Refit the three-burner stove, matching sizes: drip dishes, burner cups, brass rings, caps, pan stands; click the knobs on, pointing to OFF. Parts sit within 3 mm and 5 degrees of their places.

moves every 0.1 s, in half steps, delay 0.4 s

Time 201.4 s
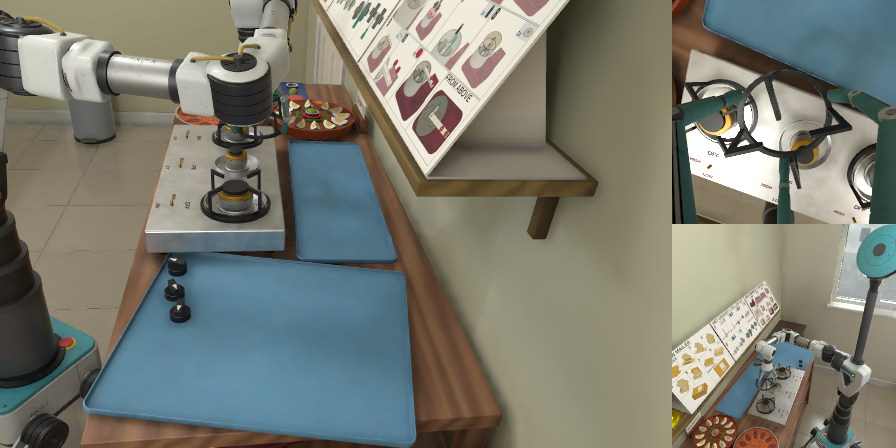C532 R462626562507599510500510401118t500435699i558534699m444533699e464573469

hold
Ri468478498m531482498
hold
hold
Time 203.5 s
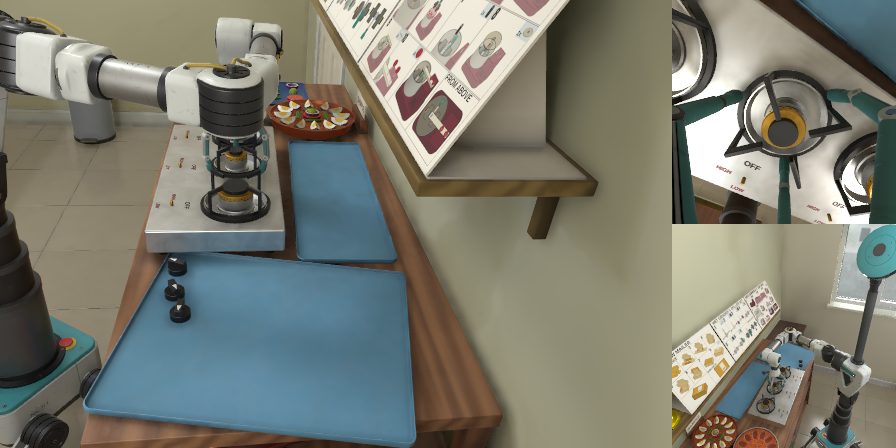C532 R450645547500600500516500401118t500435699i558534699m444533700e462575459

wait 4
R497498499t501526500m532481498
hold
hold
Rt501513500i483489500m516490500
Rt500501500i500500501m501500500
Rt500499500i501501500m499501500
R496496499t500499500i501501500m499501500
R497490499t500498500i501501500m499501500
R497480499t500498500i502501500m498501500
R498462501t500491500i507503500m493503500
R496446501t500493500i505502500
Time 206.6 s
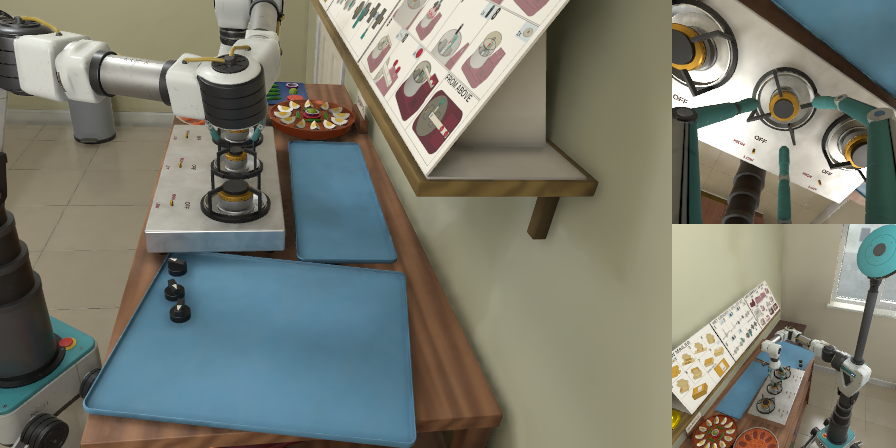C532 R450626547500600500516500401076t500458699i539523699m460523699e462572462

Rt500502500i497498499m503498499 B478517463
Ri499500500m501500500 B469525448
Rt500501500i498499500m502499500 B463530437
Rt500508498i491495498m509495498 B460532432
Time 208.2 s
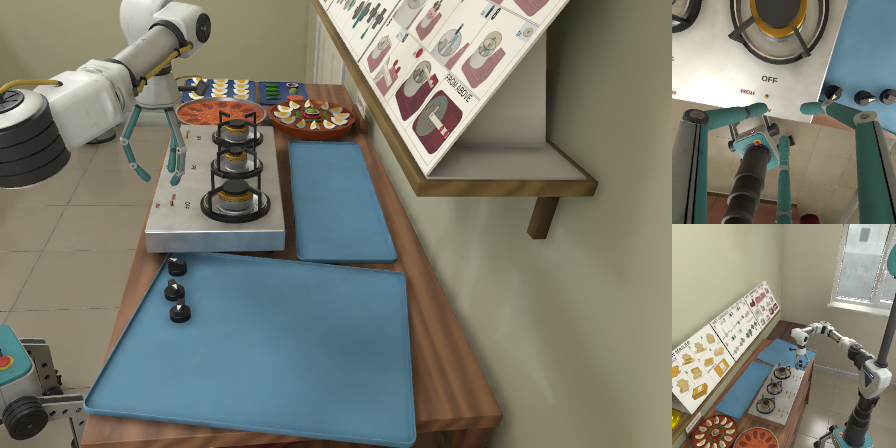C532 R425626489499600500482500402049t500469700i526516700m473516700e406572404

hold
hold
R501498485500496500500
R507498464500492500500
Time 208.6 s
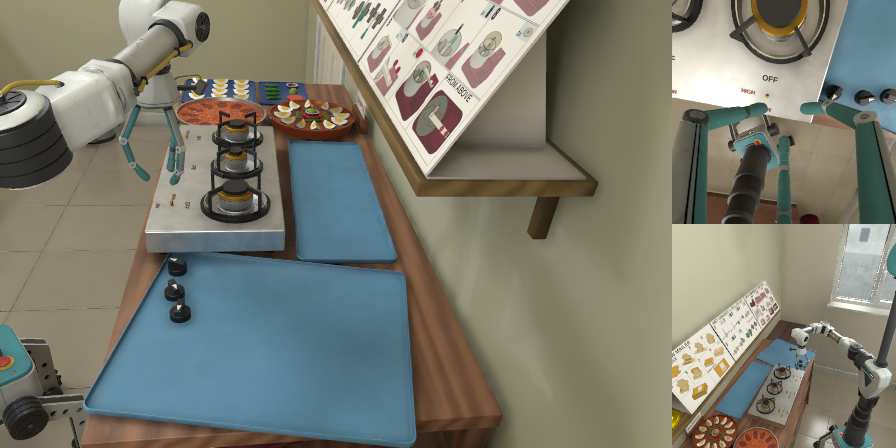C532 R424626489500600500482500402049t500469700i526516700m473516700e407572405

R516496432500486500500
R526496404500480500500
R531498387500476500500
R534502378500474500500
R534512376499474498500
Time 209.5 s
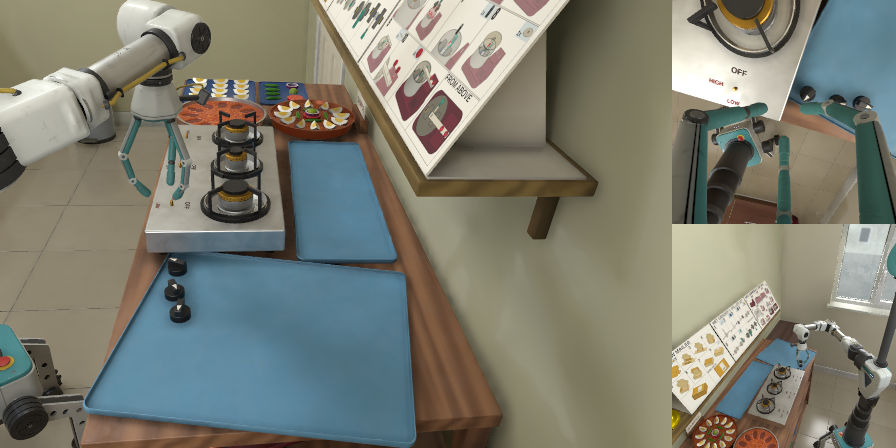C532 R429626473499600500495500400049t500469700i526516700m473516700e396570392

R517594429500484500500e457498472
R512588452499488498500e471502480
R505572471499492498500e484498490
R501546485e492500494
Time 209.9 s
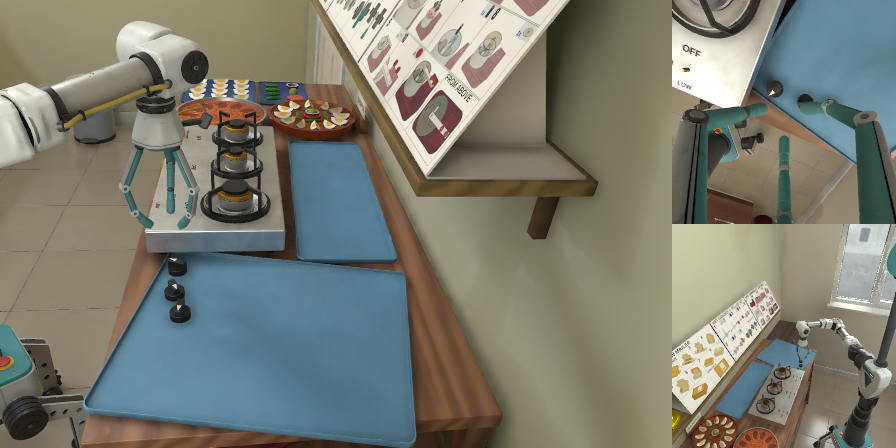C532 R435632455500600500508500400049t500469700i526516700m473516700e384568382

hold
R497508499
hold
hold
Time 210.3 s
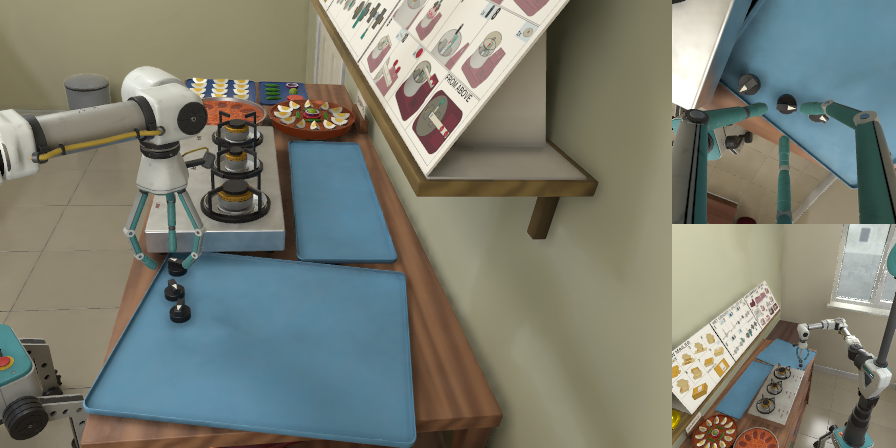C532 R438645445500600500516500401049t500469700i526516700m473516700e379569378

hold
hold
hold
hold
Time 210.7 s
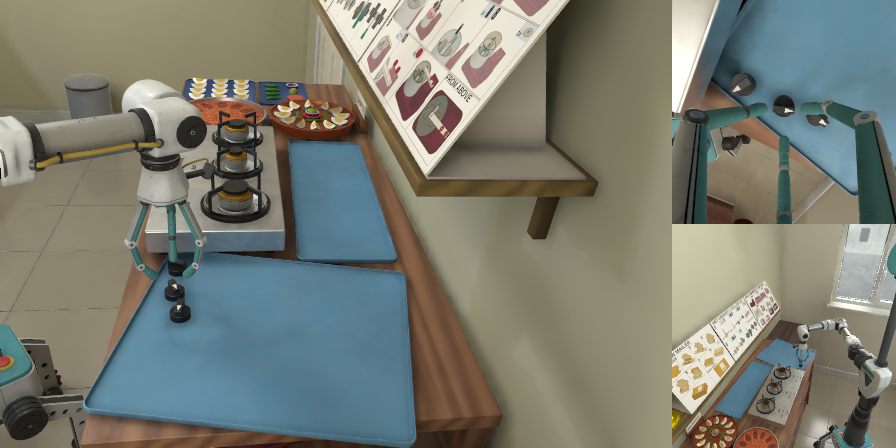C532 R438648444500600500516500401049t500469700i526516700m473516700e378568378

R498496501
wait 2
R498508501
R496520501500498500500
R496540501
R496552501
R498554501
R498548501
R498534501
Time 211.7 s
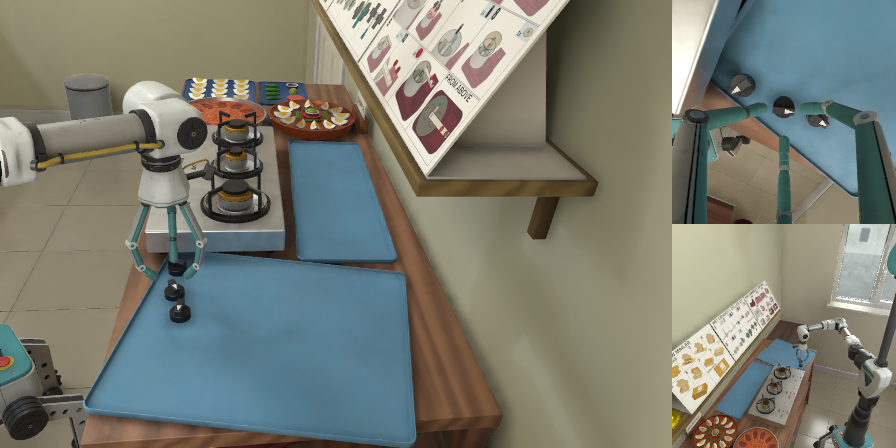C532 R438650445500600500517500401049t500469700i526516700m473516700e379568378

R496522501
hold
hold
R498500501
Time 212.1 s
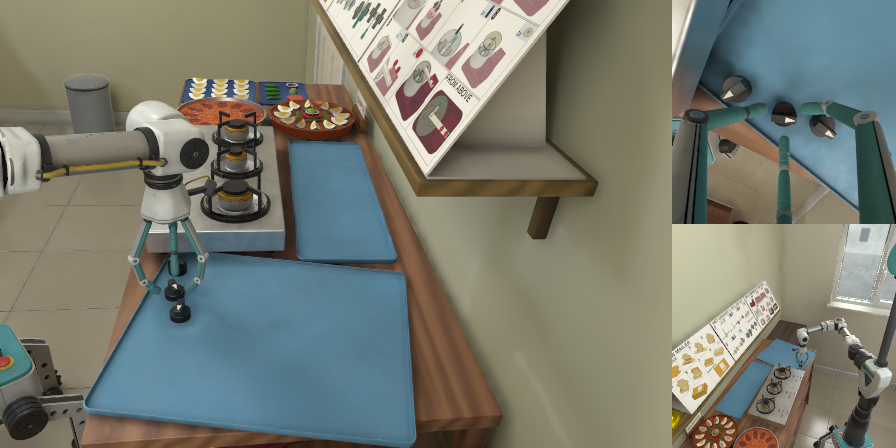C532 R438658445500600500517500402049t500469700i526516700m473516700e380568379

Rt500503500i497498500m503498500
Rt500509500i492495500m508495500
Rt500512500i490494500m511494500
Rt500503499i496497499m504497499
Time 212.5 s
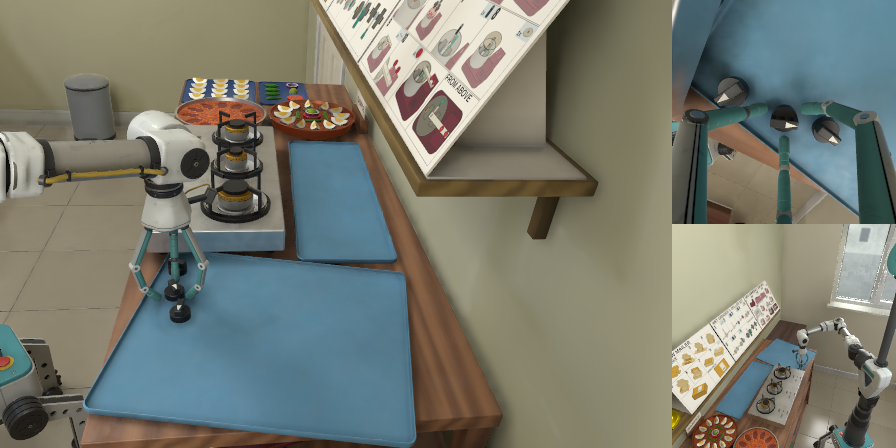C532 R438661445500600500517500402049t500469700i526516700m473516700e380568379

Rt500507497i490494496m510494496
Rt500514495i482490493m518489493
Rt500517495i479489492m521488492
Ri480489493
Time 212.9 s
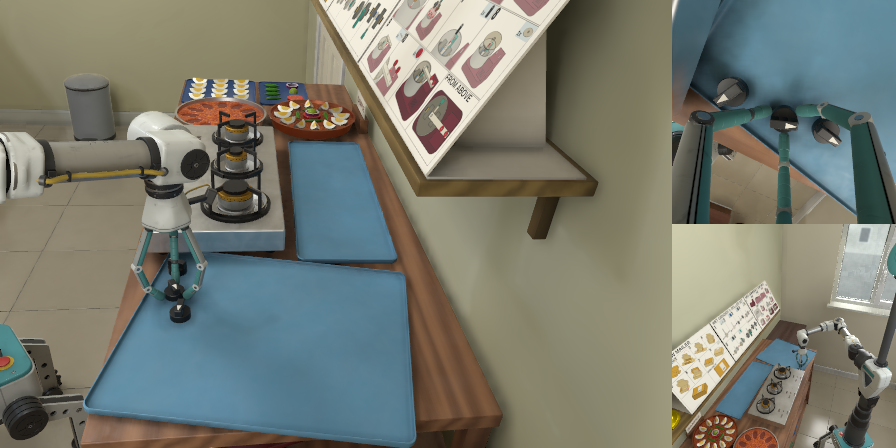C532 R438661445500600500517500402033t500477700i520512700m480512700e380568379

Rt500515496
R496488501
R496480501
R496460501
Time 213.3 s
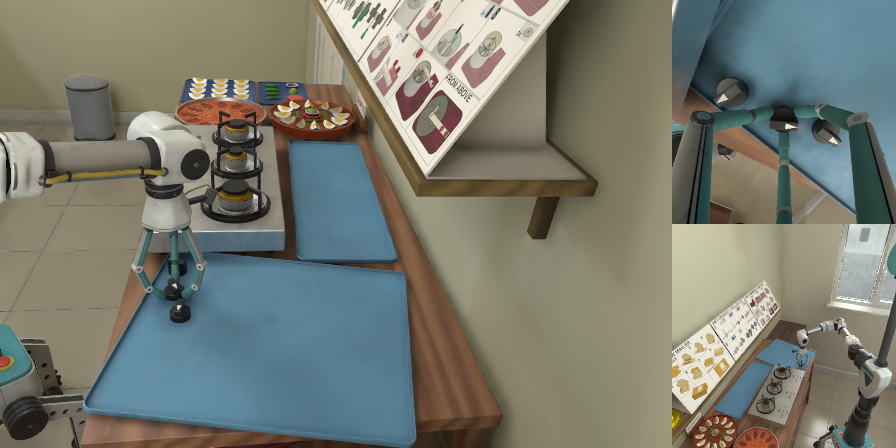C532 R438661445500600500517500402030t500479698i518511699m481511699e380568379

R497446499
R497442499e492506494
R497448499e495506497
R496464501
hold
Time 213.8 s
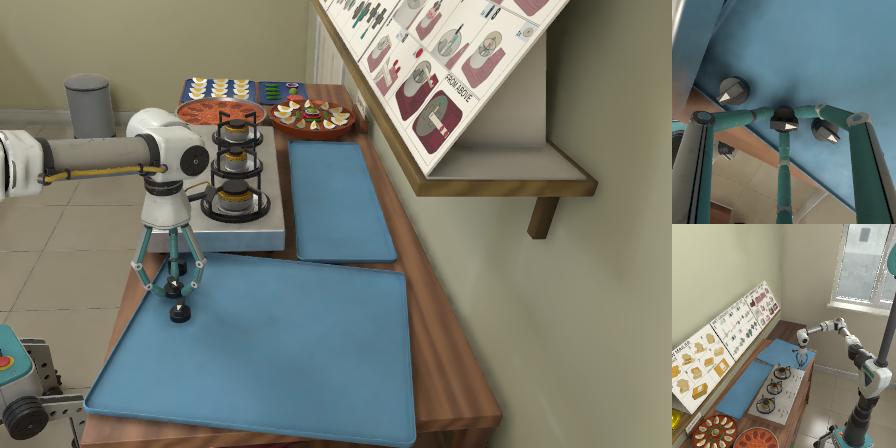C532 R438659445500600500517500402030t500479698i518511699m481511699e380568379

hold
hold
hold
hold
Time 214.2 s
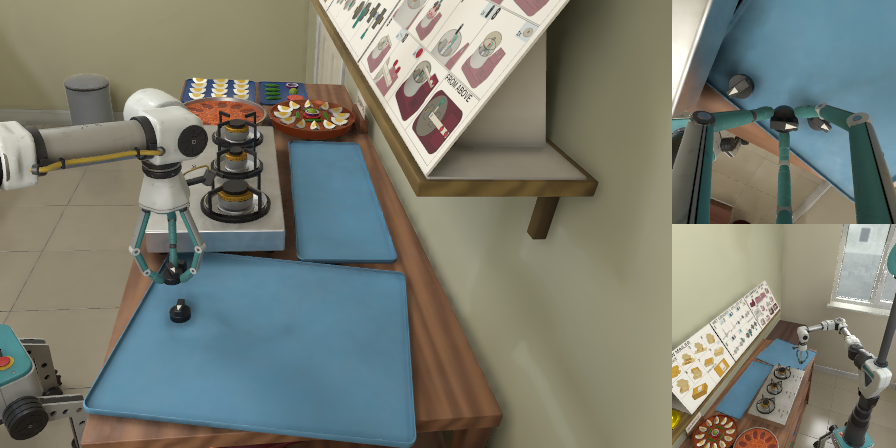C532 R438651445500600500517500402030t500479698i518511699m481511699e379569378

R497482509500496500500
R492464521500492500500
R487444550500482500500
R481432579500472500500
R477434606500464500500
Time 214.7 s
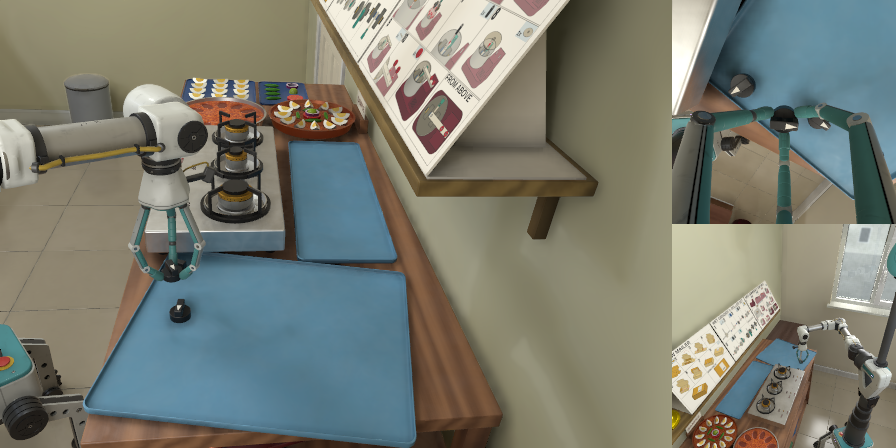C532 R438650445500600500517500402030t500479698i518511699m481511699e379569378

R473444626500456500500t500514496m520486492
R468458638500454500500
R468472643500452500500
R466482645500450500500
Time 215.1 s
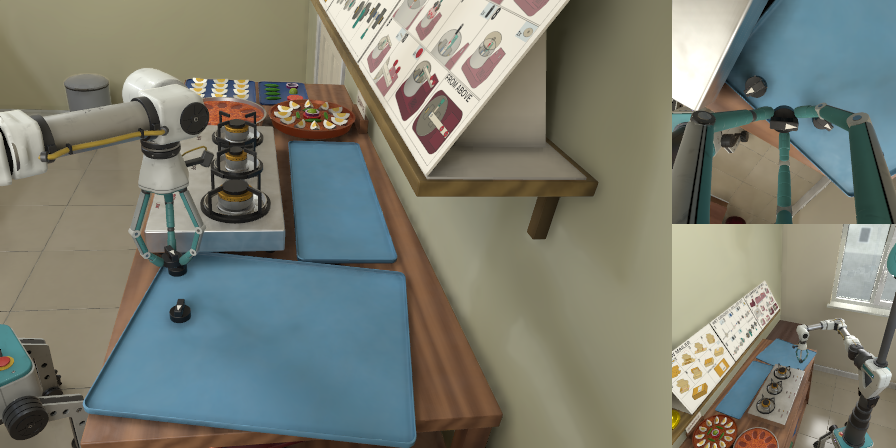C532 R437644450500600500524500403030t500479698i518511699m481511699e382569380

R466490645500450500500
R465494646500450500500
R467496647502450499500e578512612
R467496647502450499500
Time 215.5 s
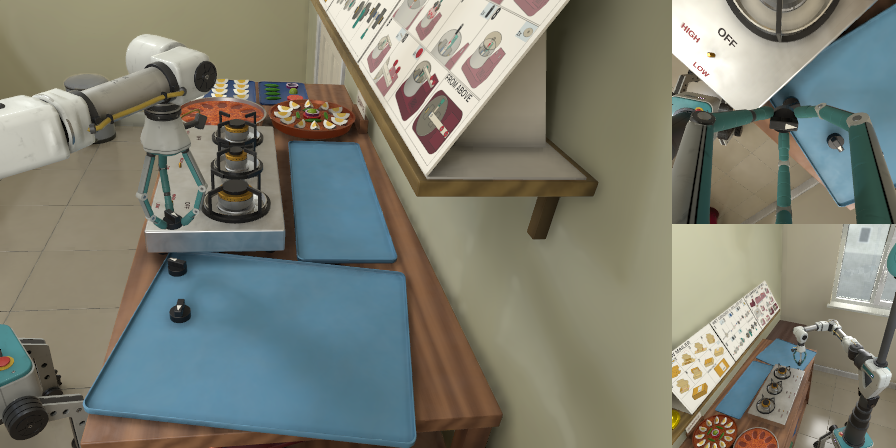C532 R433637470500600500546500411030t500479698i518511699m481511699e394571390

R467496647502450499500
R467496647502450499500
R466498645502450499500
R466498645502450499500
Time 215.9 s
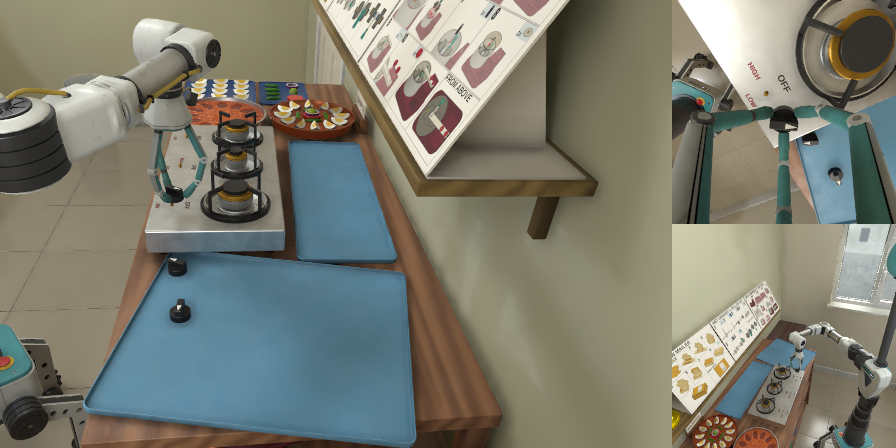C532 R428636492500600500568500427030t500479698i518511699m481511699e408574407

R467496641502452499500
R471496620500458500500
R477496593499468498500
R485498557
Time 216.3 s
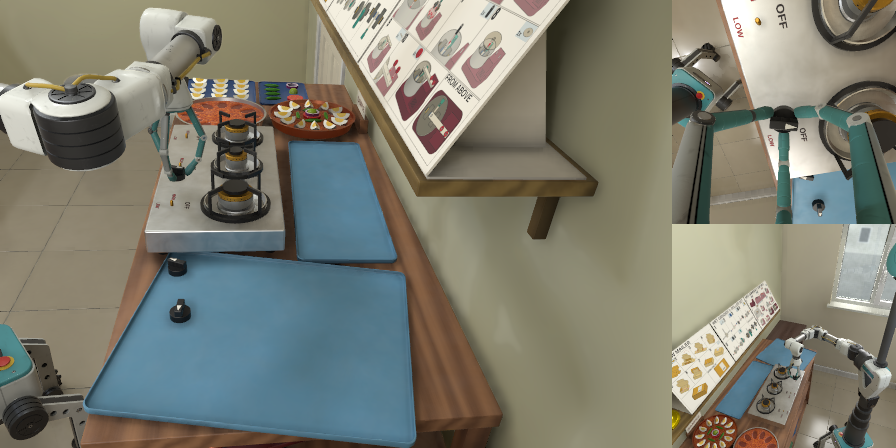C532 R424636515500600500585500447030t500479698i518511699m481511699e418575427

R490498528502490499500
R495498510502496499500
hold
hold
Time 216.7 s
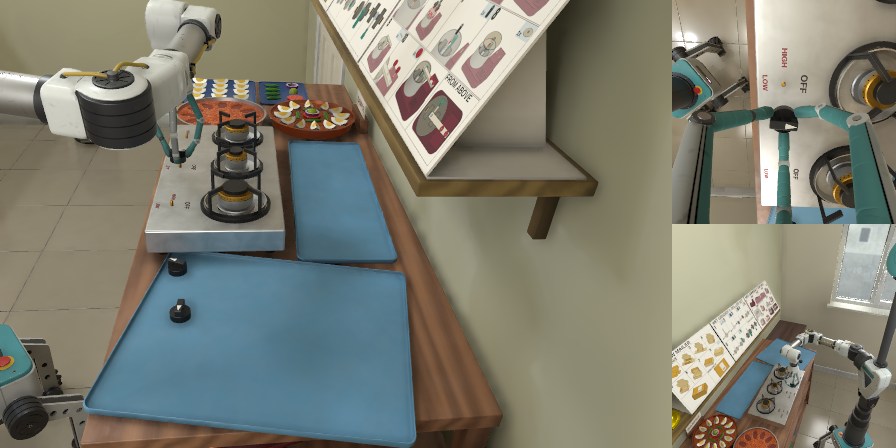C532 R420636534499600500595500468030t500479698i518511699m481511699e423576446

R494500508t500518494i476486490m526484489
R493502517t500531488i461477480m541476479
R491510526t500538483i452472472m549471471
R493520530t500538484
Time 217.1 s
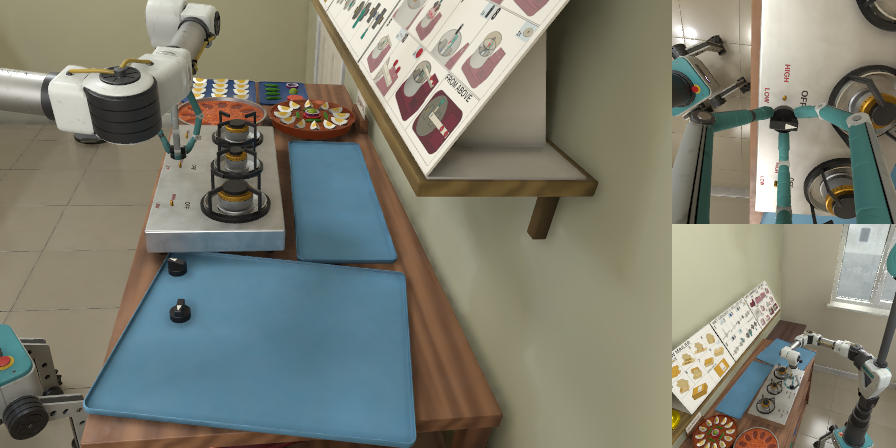C532 R419636538500600500596500472030t500479698i518511699m481511699e423576450

R493528523i452472472m549469471
R494530514
R496528508e499504504
R496524501e499506496
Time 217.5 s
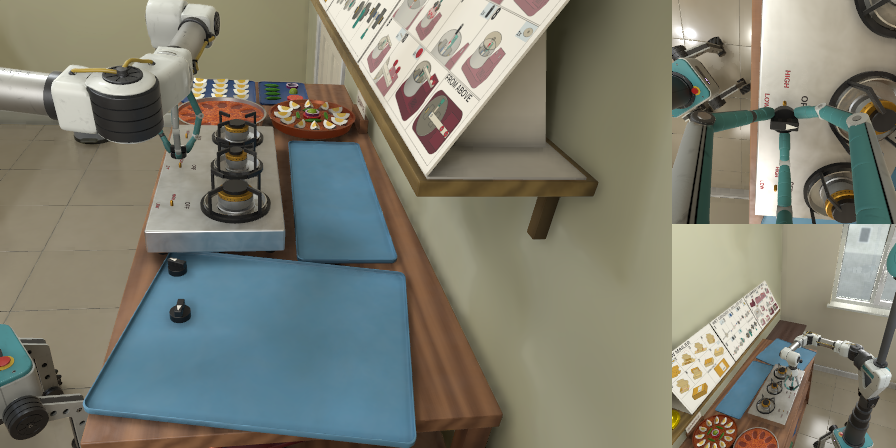C532 R418637540500600500596500472028t500480697i517511698m482512699e423576452

R496518501e499504496
R496516499
R497520499
R497526499
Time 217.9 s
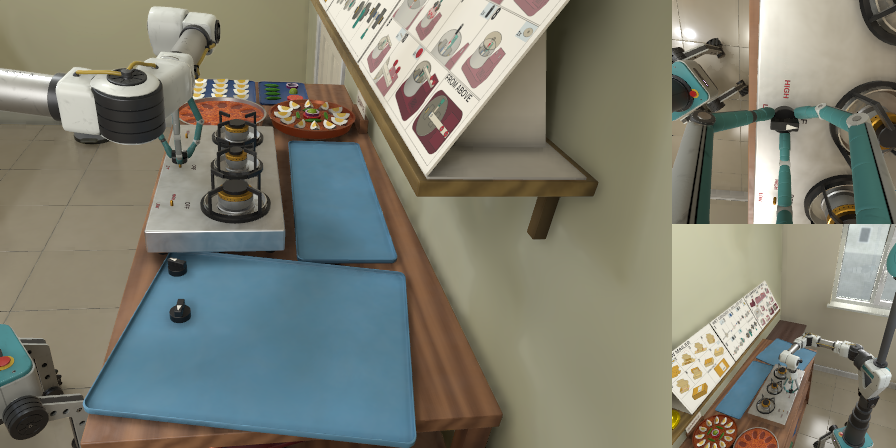C532 R418642543500600500596500472028t500480697i517511698m482512699e423578454

R498530501
R498534501
R498534501498498501500
Rt500537484m549471472
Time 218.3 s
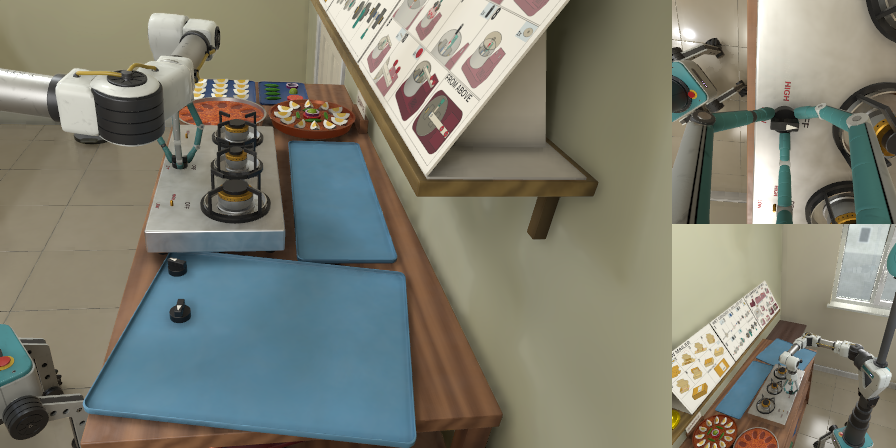C532 R418645543500600500596500472028t500480697i517511698m482512699e423579454

hold
R497530499498500501500
hold
hold
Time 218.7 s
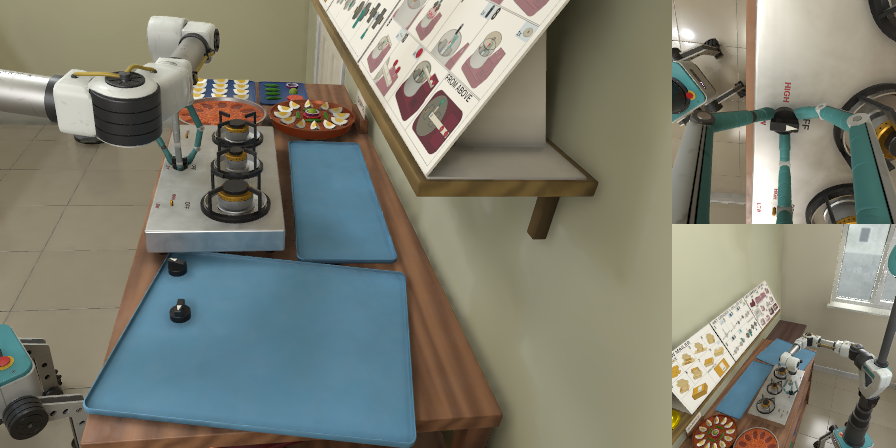C532 R418646543501600501596500472028t500481697i517511698m482512698e423579454

R499520498
R499510498
R499500498
R497492499
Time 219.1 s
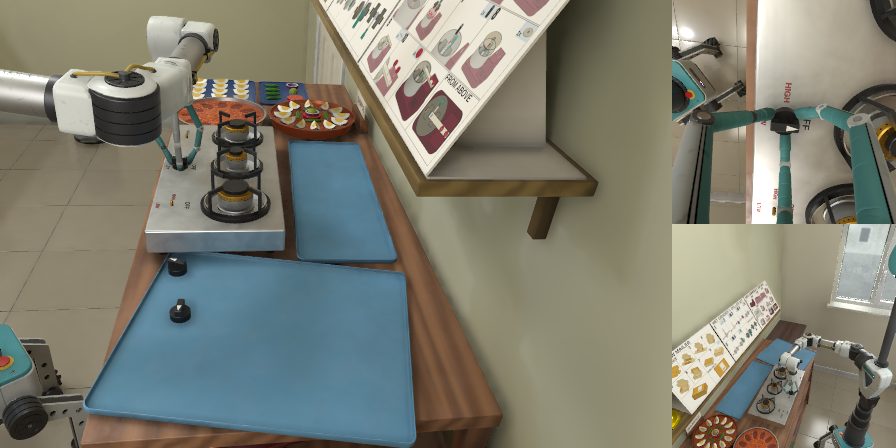C532 R418646543501600501596499473028t500481697i517512698m482513698e423579454

R497490499
hold
hold
hold
Rt500529489i463478482m538477482
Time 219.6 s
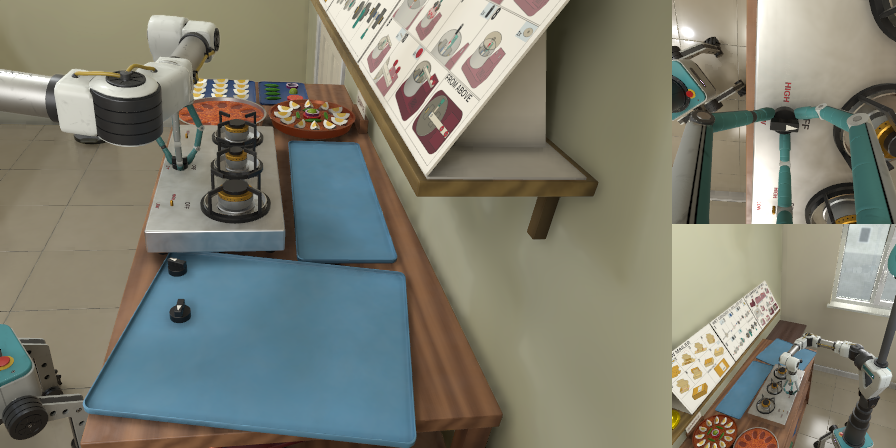C532 R418646543501600500596499473028t500481697i517511698m482512698e423579454

Rt500510497i487492496m514492496
Rt500499500i500501500m500501500
Ri501501500m499501500
Rt500499500i501501500m499501500
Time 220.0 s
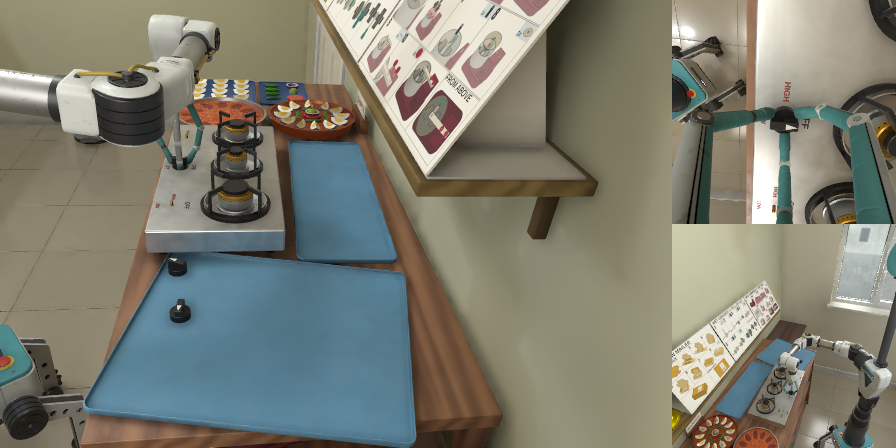C532 R418645543500600500596500473028t500480697i517511698m482512698e423579454

Rt500499499i501501499m499501499
Rt500496500i505503500m496502500
Rt500493501i505502500m495502500
Ri505502501
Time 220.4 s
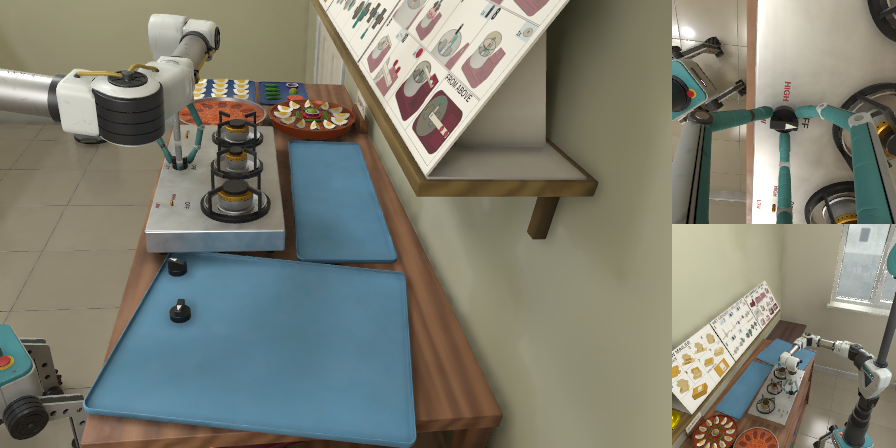C532 R418645543500600500596500473033t500478698i519512699m480513699e423579454

Rt500497502
R496496501t500499501i502501501m498500501
R496488501
R497476499i501500500
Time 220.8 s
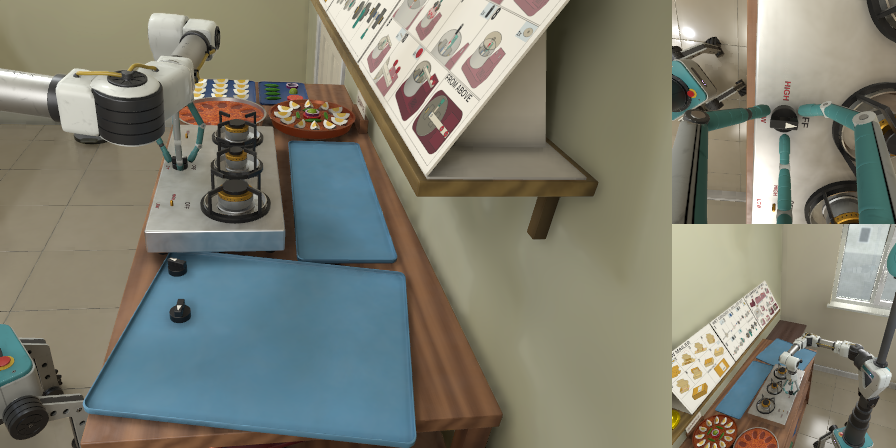C532 R418645543500600500596500473044t500472698i524515699m476515699e423579454

R498458492
R500444481t500499500
R508442451500502500500
R516452417
R522466386500504500500
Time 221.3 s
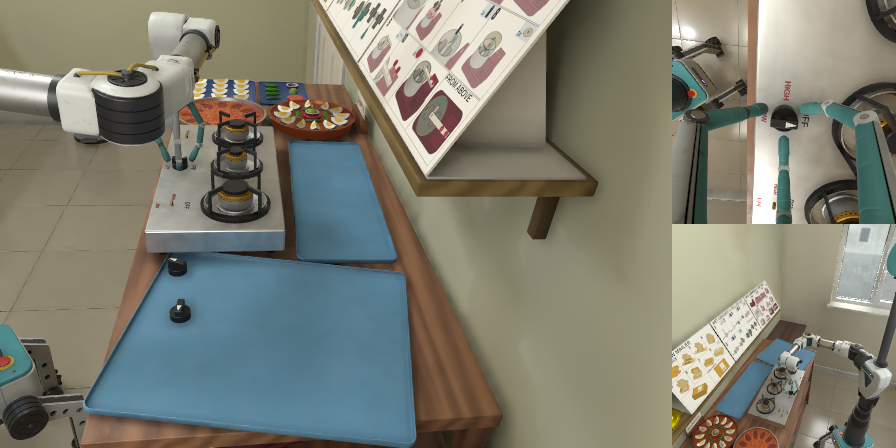C532 R418644543500600500596500473048t500470699i526516700m473515700e423578454

R526478364
R529486354500504500500
R530490350
R528494350498504501500
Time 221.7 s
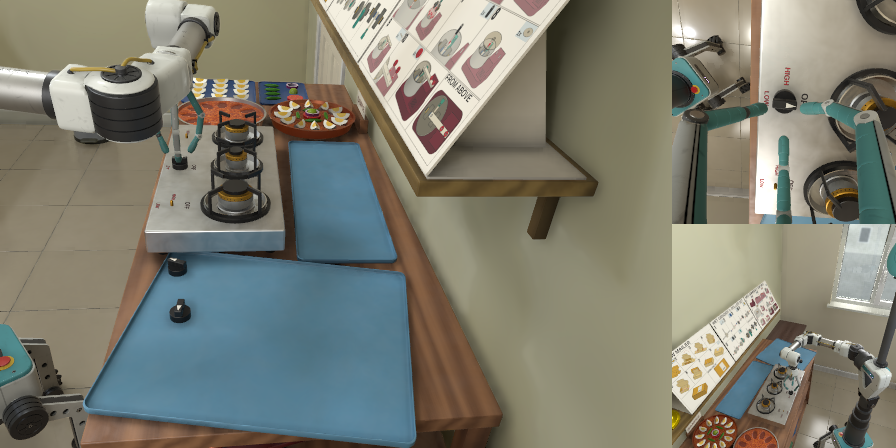C532 R419636537500600500596500472049t500469699i526515699m473515700e423575449

R528498350498504501500
R528504350498504501500
R528508350498504501500
R528516352498504501500
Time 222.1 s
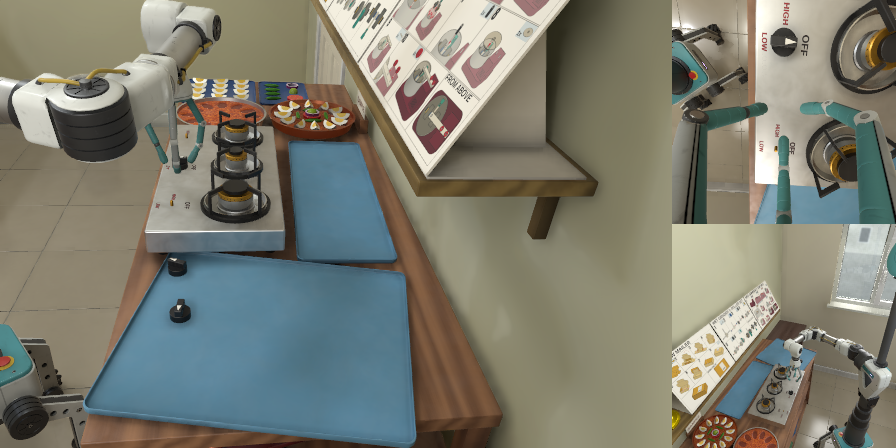C532 R424633516500600501595500470049t500469699i526515699m473515700e418574428

R527526355498504501500
R527542361500504500500
R524554373
R518558400499502498500e438496436
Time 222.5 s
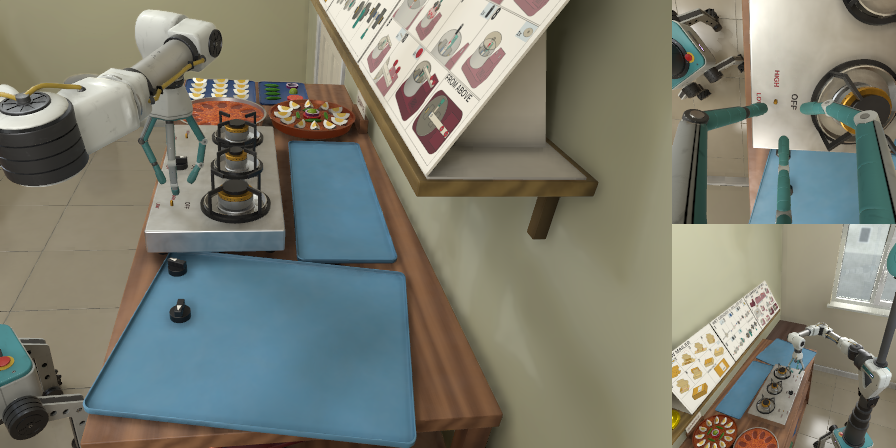C532 R429634493500600500595500468049t500469699i526515699m473515700e408573407

R512554431e456498461
R507538462499502498500
hold
hold
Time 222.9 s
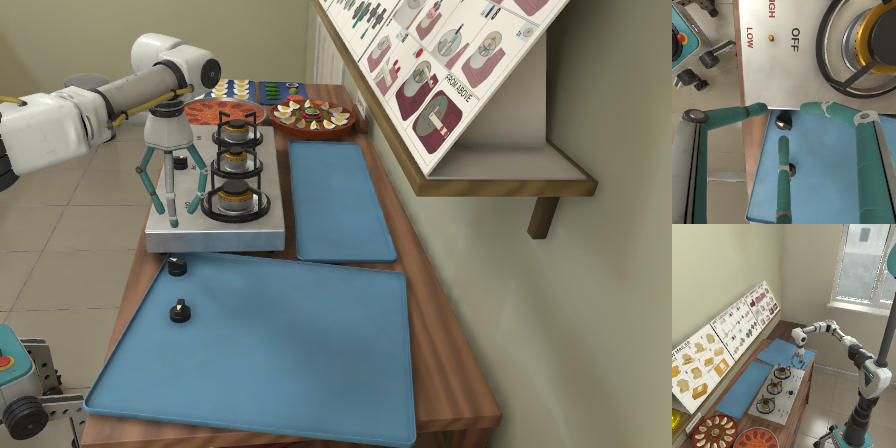C532 R434640472500600500594501466049t500469699i526515699m473515700e395571391

hold
hold
hold
R496506499
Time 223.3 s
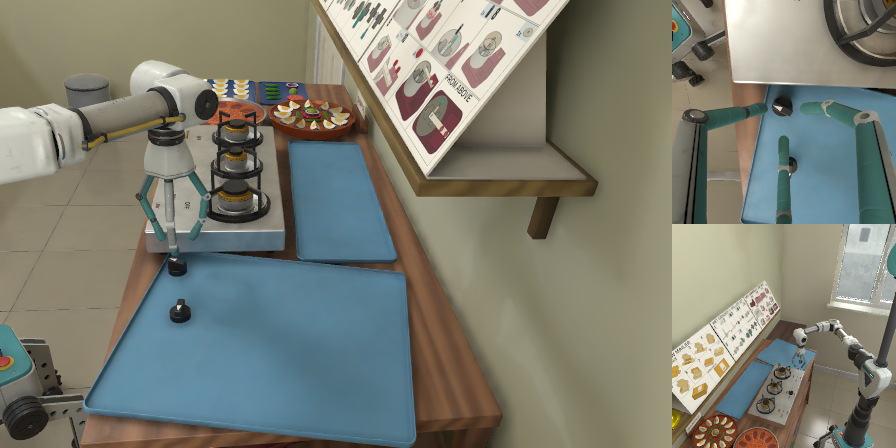C532 R436647463500600500594500466049t500469699i526515699m473515700e390570386

R496518499
R496536499
R496548501
R498552501
R500550500
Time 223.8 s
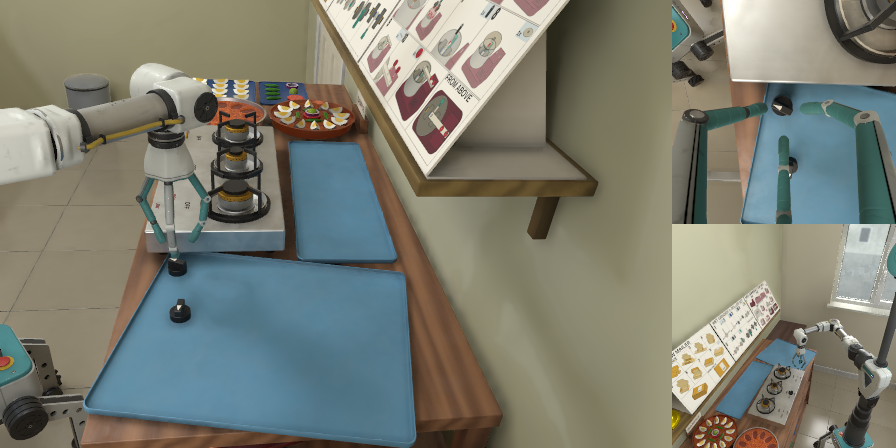C532 R436648462500600500594500465049t500469699i526515699m473515700e390570386

R503540497500500500500
R505532496
R505522496
R506512498
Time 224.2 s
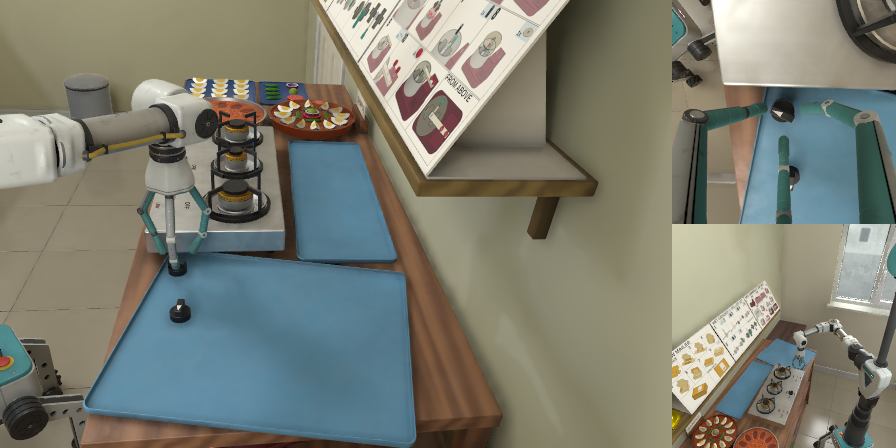C532 R435655462500600500594500465049t500469699i526515699m473515700e390571386

R502506499
hold
hold
Rt500503500i498499500m503498500
